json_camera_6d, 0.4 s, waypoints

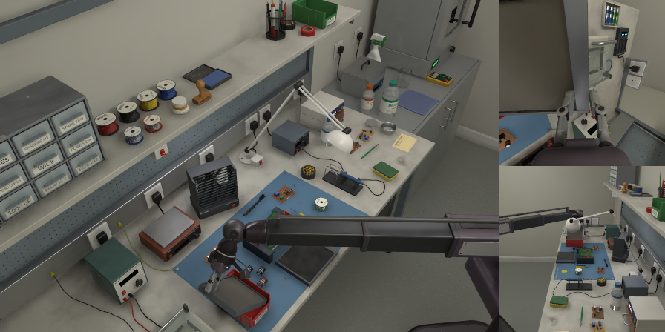R -117 377 1352, -37 92 16, -51 -6 -86, 21. Camera 2223, -3 -74 -67
{"arm": {"position": [-0.117, 0.377, 1.352], "rotation": [0.774, 0.398, -0.492, -0.513, -0.063, -0.856], "gripper": 0.021}}

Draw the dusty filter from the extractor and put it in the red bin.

{"arm": {"position": [-0.117, 0.399, 1.372], "rotation": [0.774, 0.397, -0.494, -0.507, -0.079, -0.858], "gripper": 0.000}}
